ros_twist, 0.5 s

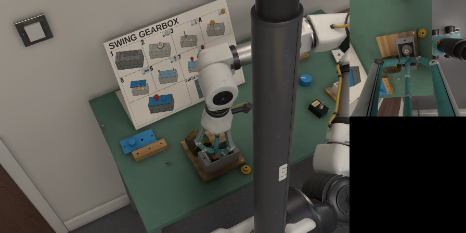R 394 -102 86, 6 -2 -100, -77 64 -5, 2, tips 0 -8 199, 5 3 199, -7 4 199. Base. Camera -141 218 1055, 57 -22 -79, -44 -89 -7

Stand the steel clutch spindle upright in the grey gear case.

twist: {linear: {x: 0.000, y: 0.000, z: 0.000}, angular: {x: 0.00, y: 0.00, z: 0.00}}
gripper: {position: 0.002}
thumb: {thumb_x: 0.000, thumb_y: -0.015, thumb_z: 0.005}
index: {index_x: 0.018, index_y: 0.009, index_z: 0.009}
middle: {middle_x: -0.018, middle_y: 0.010, middle_z: 0.008}
cmd_vel: {linear: {x: 0.000, y: 0.000}, angular: {z: 0.000}}
